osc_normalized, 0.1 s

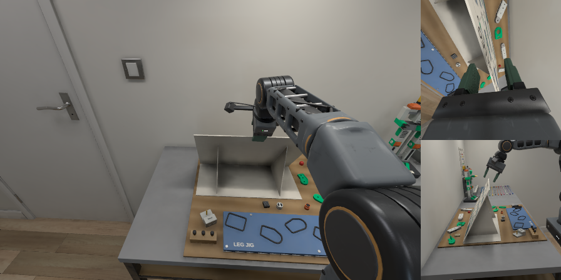R 559 54 302, 50 0 -87, 87 -2 50, 50. Base. Camera 28 173 622, 82 6 -57, 7 -100 0

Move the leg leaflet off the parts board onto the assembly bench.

[-0.001, 0.001, -0.007, -0.004, 0.005, 0.006, -0.06, 0.000, 0.000, 0.000]
